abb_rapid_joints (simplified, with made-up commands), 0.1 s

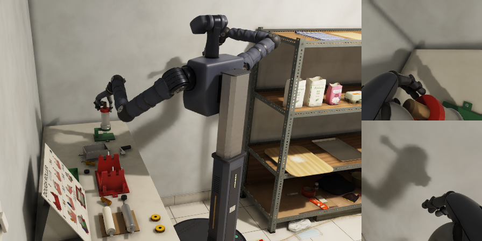R joints 17 112 -7 112 101 -57 22, 457 -438 447, 0 0 -100, 100 0 0, 96, tips 15 -12 123, 21 106 124, 4 106 125, -13 107 122, -28 104 102. L joints 45 23 -34 81 13 -86 49, 671 249 192, 0 0 -100, -90 -43 0, 66, tips 15 -6 125, 24 -87 126, 7 -88 126, -10 -40 65, -22 -39 59. Torso joints 801. Base. Camera -1157 1358 961, 67 -64 -37, -68 -73 4
T_ROB_R: MoveAbsJ [17.1,111.9,-6.8,112.4,100.7,-57.2,21.8], v10, fine, tool0;
T_ROB_R: g_MoveTo 96.0;
T_ROB_R: Set_thumb [14.9,-12.0,123.1];
T_ROB_R: Set_index [21.1,105.6,124.2];
T_ROB_R: Set_middle [3.9,106.3,125.3];
T_ROB_R: Set_ring [-12.6,106.7,121.6];
T_ROB_R: Set_little [-28.2,104.4,102.2];
T_ROB_L: MoveAbsJ [45.4,23.3,-33.5,80.9,12.7,-85.5,49.3], v10, fine, tool0;
T_ROB_L: g_MoveTo 66.4;
T_ROB_L: Set_thumb [15.4,-6.1,124.5];
T_ROB_L: Set_index [23.7,-87.5,125.5];
T_ROB_L: Set_middle [6.7,-87.6,125.5];
T_ROB_L: Set_ring [-9.9,-39.7,65.3];
T_ROB_L: Set_little [-21.7,-39.0,59.1];
Set_torso [801.0];
Set_base [0.0,0.0,0.0];

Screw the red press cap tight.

T_ROB_L: MoveAbsJ [48.7,15.4,-33.3,73.0,0.0,-97.7,68.1], v400, fine, tool0;
T_ROB_L: g_MoveTo 66.8;
T_ROB_L: Set_thumb [15.0,-5.4,124.5];
T_ROB_L: Set_index [23.7,-87.3,125.6];
T_ROB_L: Set_middle [6.6,-87.8,125.6];
T_ROB_L: Set_ring [-9.9,-39.8,64.8];
T_ROB_L: Set_little [-21.5,-39.0,59.4];
